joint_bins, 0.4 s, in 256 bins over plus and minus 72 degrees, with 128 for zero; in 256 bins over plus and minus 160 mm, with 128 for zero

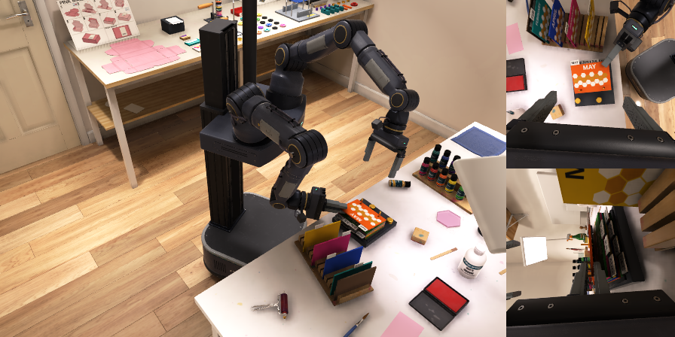R joints 29 77 -17 116 130 97 65, 460 -240 825, 94 33 -12, -8 -15 -99, 10. L joints -35 67 -7 54 9 64 81, 536 -174 997, -7 -33 -94, -80 59 -14, 110. Torso joints 572. Base. Camera 623 -1262 1826, -35 69 -64, 89 45 0

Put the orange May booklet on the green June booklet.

144 126 129 135 111 130 117 23 128 128 128 128 128 128 128 255 129 128 128 128
